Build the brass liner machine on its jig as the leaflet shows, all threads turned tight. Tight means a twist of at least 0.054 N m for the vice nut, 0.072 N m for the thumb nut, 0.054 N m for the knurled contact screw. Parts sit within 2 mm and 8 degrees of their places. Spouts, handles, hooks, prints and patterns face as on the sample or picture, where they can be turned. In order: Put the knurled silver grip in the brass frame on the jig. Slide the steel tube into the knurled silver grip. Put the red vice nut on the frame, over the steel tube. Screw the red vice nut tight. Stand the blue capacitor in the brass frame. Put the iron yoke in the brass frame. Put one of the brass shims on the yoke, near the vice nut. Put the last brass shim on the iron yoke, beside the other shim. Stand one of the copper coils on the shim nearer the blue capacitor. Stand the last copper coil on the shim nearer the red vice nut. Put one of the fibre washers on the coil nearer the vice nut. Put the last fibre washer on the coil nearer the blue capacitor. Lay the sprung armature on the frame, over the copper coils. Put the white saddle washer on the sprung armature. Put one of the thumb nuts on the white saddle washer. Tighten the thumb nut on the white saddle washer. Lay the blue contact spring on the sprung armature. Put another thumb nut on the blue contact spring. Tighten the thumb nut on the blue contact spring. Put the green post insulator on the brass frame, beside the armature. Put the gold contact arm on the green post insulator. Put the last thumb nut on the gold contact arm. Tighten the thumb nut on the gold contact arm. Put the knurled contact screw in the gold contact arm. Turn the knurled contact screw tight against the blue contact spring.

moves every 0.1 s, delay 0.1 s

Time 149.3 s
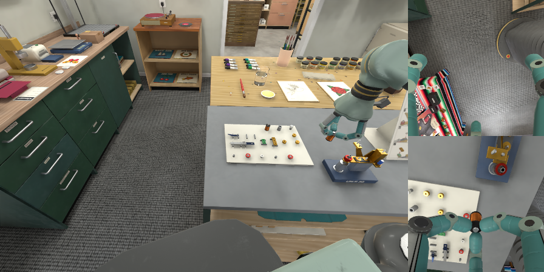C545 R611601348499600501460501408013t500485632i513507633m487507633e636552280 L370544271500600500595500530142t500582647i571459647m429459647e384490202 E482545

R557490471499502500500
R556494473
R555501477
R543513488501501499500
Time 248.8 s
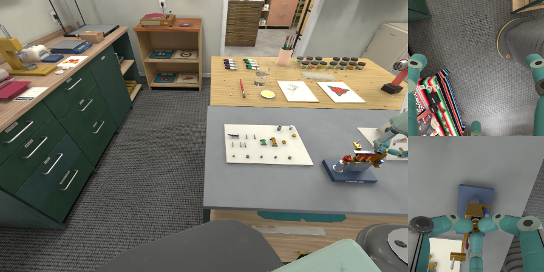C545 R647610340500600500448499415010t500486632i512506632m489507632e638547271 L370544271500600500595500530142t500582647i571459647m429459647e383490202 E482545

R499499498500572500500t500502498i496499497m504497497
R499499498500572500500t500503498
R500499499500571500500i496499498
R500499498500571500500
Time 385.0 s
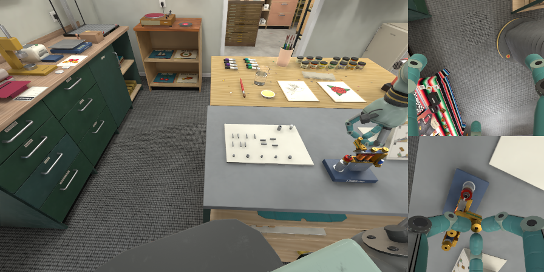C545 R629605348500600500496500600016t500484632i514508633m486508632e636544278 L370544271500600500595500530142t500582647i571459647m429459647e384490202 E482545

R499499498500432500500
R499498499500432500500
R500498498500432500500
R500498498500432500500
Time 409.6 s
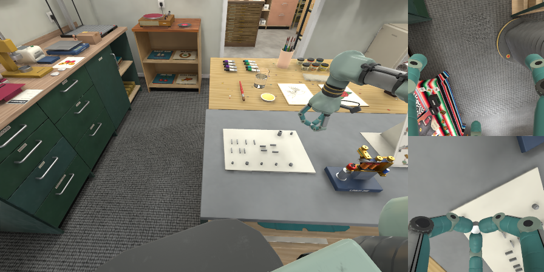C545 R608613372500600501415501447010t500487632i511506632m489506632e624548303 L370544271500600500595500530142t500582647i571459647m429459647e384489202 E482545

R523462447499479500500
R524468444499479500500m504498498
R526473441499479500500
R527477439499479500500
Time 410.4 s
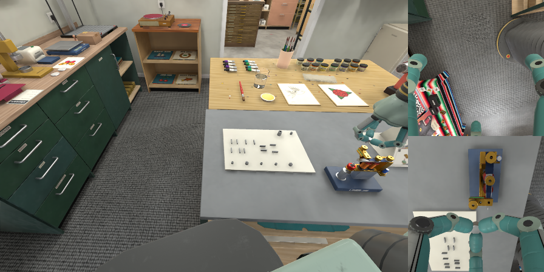C545 R624596337500600501447501415010t500487632i511506632m489506632e638560273 L370544271500600500595500530142t500582647i571459647m429459647e384489202 E482545

R507515489
R502513499
R500508501499500500500
hold
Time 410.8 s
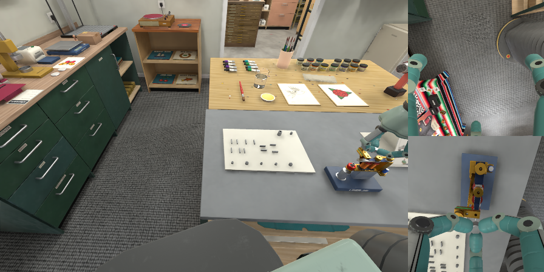C545 R626602333500600500454500411010t500487632i511506632m489506632e639564267 L370544271500600500595500530142t500582647i571459647m429459647e384489202 E482545

hold
R500498498
hold
hold
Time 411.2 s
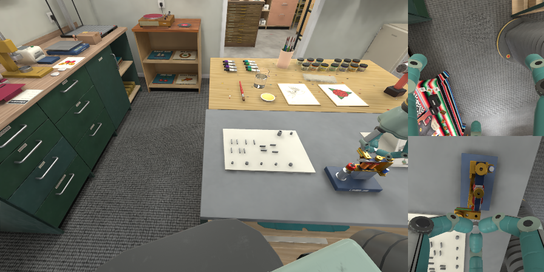C545 R626602333500600500454500411010t500487632i511506632m489506632e639564267 L370544271500600500595500530142t500582647i571459647m429459647e384489202 E482545

hold
R500501498
R500504498501500499500
R500506498
R500506498501500498500
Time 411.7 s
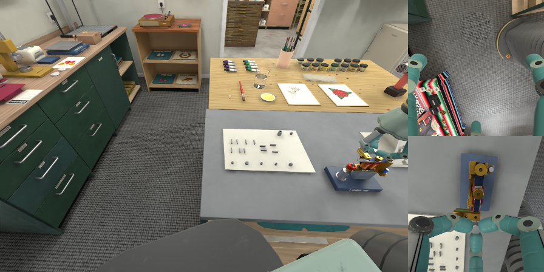C545 R626603332500600500454501411010t500487632i511506632m489506632e639564266 L370544271500600500595500530142t500582647i571459647m429459647e384489202 E482545

R500505499
R500505499
R500505499
R500505499
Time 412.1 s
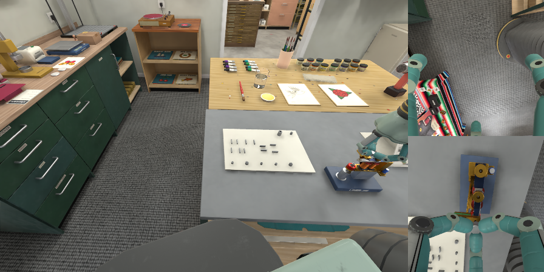C545 R627606333502600501453501411010t500487632i511506632m489506632e639565266 L370544271500600500595500530142t500582647i571459647m429459647e384489202 E482545

R500504499
hold
R500498499
hold
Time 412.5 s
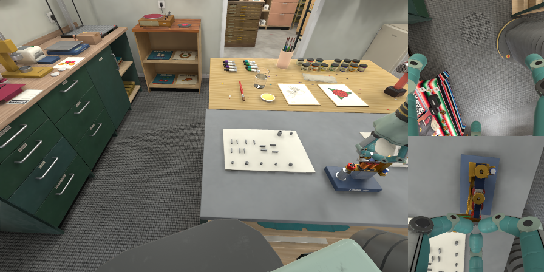C545 R627607333502600501454502411009t500487631i511506632m489506632e639566266 L370544271500600500595500530142t500582647i571459647m429459647e384489202 E482545

R500498499
Rt500503499i495497497m503497498
hold
hold
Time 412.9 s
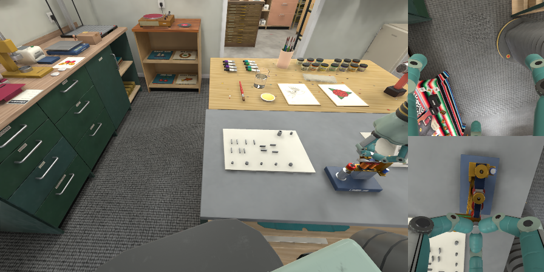C545 R627606333502600501454502411009t500487632i511506632m489506632e639565265 L370544271500600500595500530142t500582647i571459647m429459647e384489202 E482545

Rt500502499i497498498m503498498
Rt500501499i499499499m501499499
Rt500499500i501500500m500501500
Rt500498500i502501500m499501500
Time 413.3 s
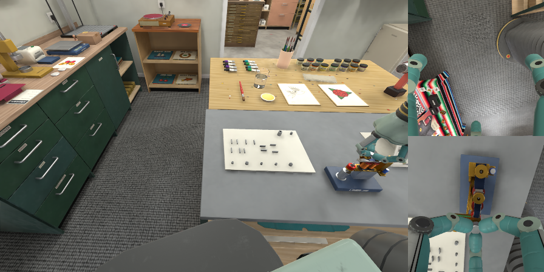C545 R627606333502600501454502411011t500486632i512507632m488506633e639565265 L370544271500600500595500530142t500582647i571459647m429459647e384489202 E482545

R499499499501500500500m499501500
R499497499504500501500
R499495498508500502500
hold
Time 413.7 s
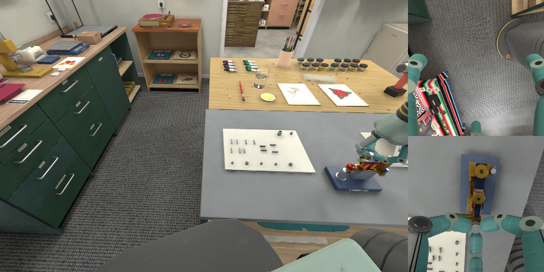C545 R627606333501600503453503412013t500485632i513507632m488507633e639566265 L370544271500600500595500530142t500582647i571459647m429459647e384489202 E482545

R500496498m499500500
R500498499501500500500m499501500
hold
hold
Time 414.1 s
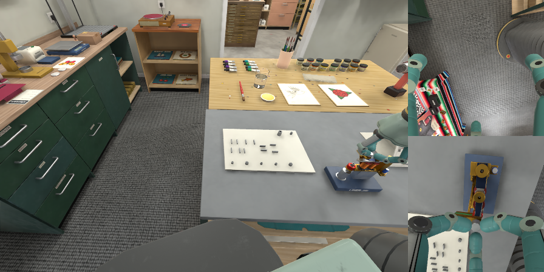C545 R627605333500600508453507412014t500485632i513507632m487507633e639568262 L370544271500600500595500530142t500582647i571459647m429459647e384489202 E482545

hold
hold
Rt500504501i497498501m504498500
Ri496498501m505497500
Rt500505500i496497500
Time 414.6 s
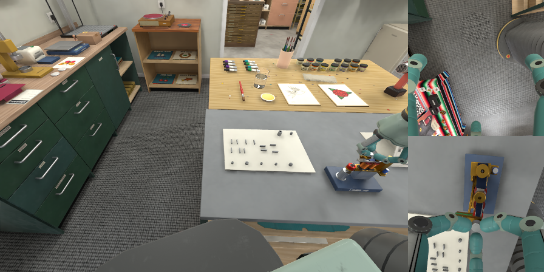C545 R627605333500600508453507412011t500487633i512507633m488507633e639568262 L370544271500600500595500530142t500582647i571459647m429459647e384489202 E482545

Rt500500499i499499499m501499499
Rt500502498i496498497m503498497
Rt500503497i495497495m505497495
R500498499500504500500i495497496m505497497
R500498499501523502500m504498497
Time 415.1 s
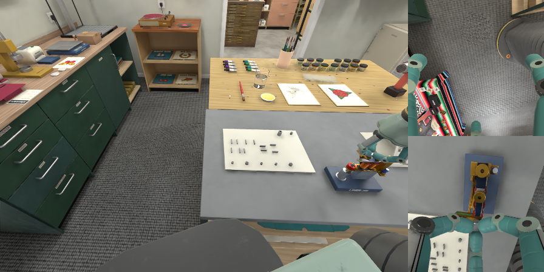C545 R627605333500600508453507412008t500488632i511506633m490506632e639568262 L370544271500600500595500530142t500582647i571459647m429459647e384489202 E482545

R500498499501545504500e501494498
R500498498501561505500m504497497
R500498498500567506500e501490500
R499499498500568506500
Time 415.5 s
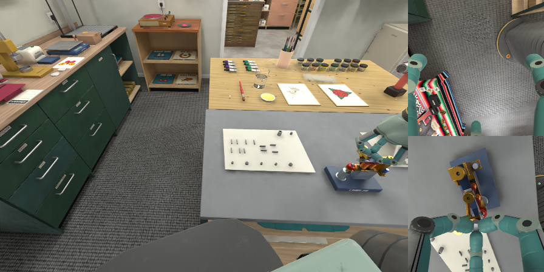C545 R627605333500600509411504455008t500488632i511506633m490506633e639565261 L370544271500600500595500530142t500582647i571459647m429459647e384489202 E482545

R499499498500569506500e501491499
R499499498500569506500
R499498499500569506500e501492499
R499498499500569506500
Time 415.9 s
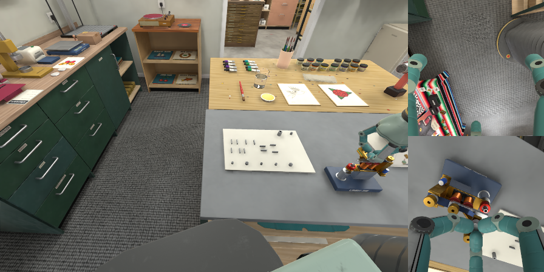C545 R627606333500600509406497535008t500488632i510506633m490506633e640562260 L370544271500600500595500530142t500582647i571459647m429459647e384489202 E482545

R499498499500568506500
R499498499500568506500e500491501
R499499499500568506500
R499499499500569506500e500495501
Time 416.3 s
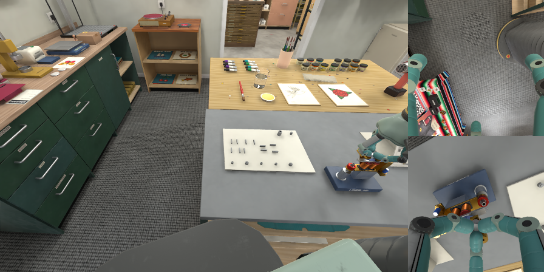C545 R627606333500600508452493588008t500488632i510506633m490506633e640559260 L370544271500600500595500530142t500582647i571459647m429459647e384490202 E482545

R499499498500569506500
R499499499500569506500
R499498499500569506500e501492499
R499498499501569505500
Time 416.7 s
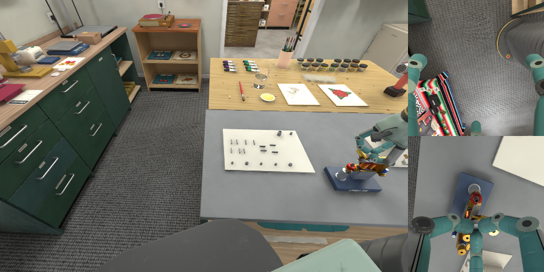C545 R627606333500600508533492594008t500488632i510506633m490506632e640557260 L370544271500600500595500530142t500582647i571459647m429459647e384490202 E482545

R499498499501568505500
R499498499501568506500e500491499
R499498499500565506500
R499498499500546504500
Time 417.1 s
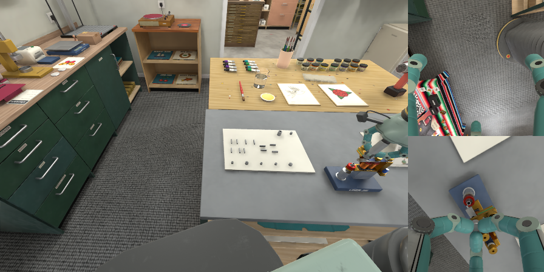C545 R627605333500600509591496541008t500488632i510506633m490506632e640553259 L370544271500600500595500530142t500582647i571459647m429459647e384489202 E482545

R499499499500524502500
hold
hold
hold
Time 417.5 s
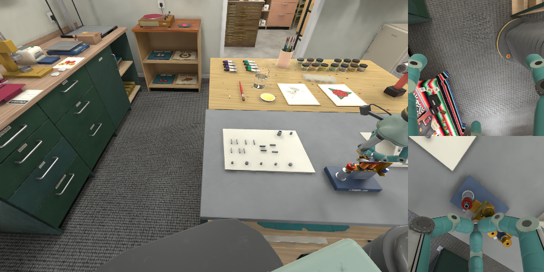C545 R627605333500600508599499511008t500488632i510505633m490506632e640552259 L370544271500600500595500530142t500582647i571459647m429459647e384489202 E482545

Rt500501499i497499498m502498498
Rt500499500i499500500m501500500
Rt500498500i501501500m499501500
Rt500497500i503501500m498501500
Ri503501500m498501500
hold
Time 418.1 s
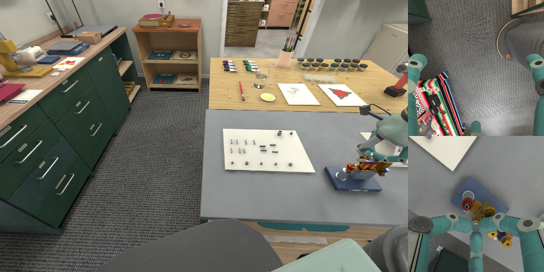C545 R626606333500600508599499511012t500485632i512506633m488507632e640552259 L370544271500600500595500530142t500582647i571459647m429459647e384489202 E482545

R500497498i501501500
R500495498m499500500
R500494498500488499500e500503502
R500495499501467497500e500506502
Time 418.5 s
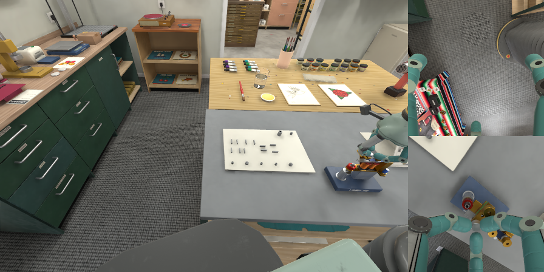C545 R626605333500600509599499511014t500485632i513507633m487507632e640552259 L370544271500600500595500530142t500582647i571459647m429459647e384489202 E482545

R500497499501446495500e501510500
R499498499502436494500
R500499498502433493500e501509499
R500499498502433493500
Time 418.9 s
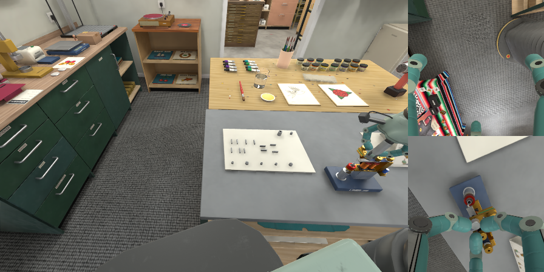C545 R626604333500599510575493566014t500485632i513507633m487507632e640554259 L370544271500600500595500530142t500582647i571459647m429459647e384489202 E482545

R500499498501432492500e500512500 Le501500501
R499498499500432492500
R499498499500432492500
R499499499500433492500e499509503
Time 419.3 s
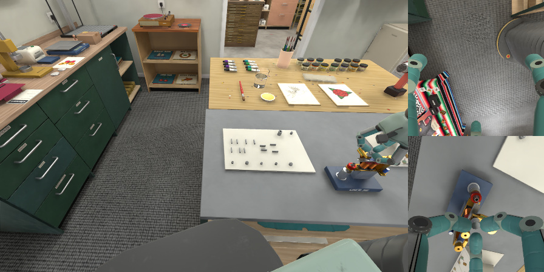C545 R626604333501599511503489599014t500485632i513507633m487507632e640557258 L370543271500600500595500530142t500582647i571459647m429459647e384489202 E482545

R500499498500433493500
R500498499500433492500e499512503
R500498498500433492500
R500498499500433492500e499510503
